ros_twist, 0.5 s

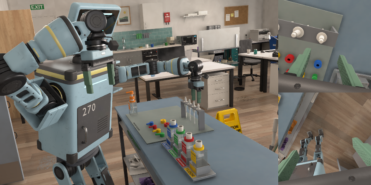R 361 -269 1335, 0 0 -100, 0 -100 0, 110. L 443 520 1054, -1 -1 -100, 71 -71 0, 56. Base. Camera 886 -922 1515, -49 84 -25, 87 48 -9

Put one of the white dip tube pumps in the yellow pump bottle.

right_twist: {linear: {x: 0.000, y: 0.000, z: 0.000}, angular: {x: 0.00, y: 0.00, z: 0.00}}
right_gripper: {position: 0.110}
left_twist: {linear: {x: 0.010, y: 0.042, z: -0.008}, angular: {x: 0.00, y: 0.00, z: 0.00}}
left_gripper: {position: 0.056}
cmd_vel: {linear: {x: 0.000, y: 0.000}, angular: {z: 0.000}}
